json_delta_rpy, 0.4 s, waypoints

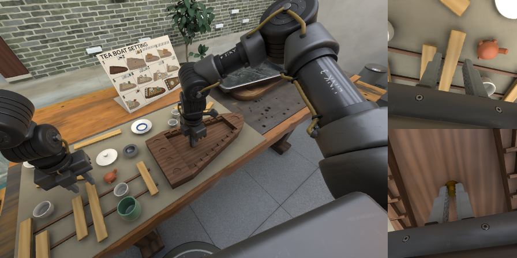R 510 -150 40, 0 0 -100, -96 -28 0, 12. L 434 235 72, 0 0 -100, 28 -96 0, 34. Base. Head -19 46. Camera 127 -26 543, 65 -22 -72, -32 -95 0

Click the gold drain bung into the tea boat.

{"right": {"position": {"x": 0.2, "y": 0.0, "z": -0.2}, "grip": 0.26}, "left": {"position": {"x": -8.7, "y": -3.5, "z": -27.8}}, "head": {"pan": -0.1, "tilt": 0.0}}
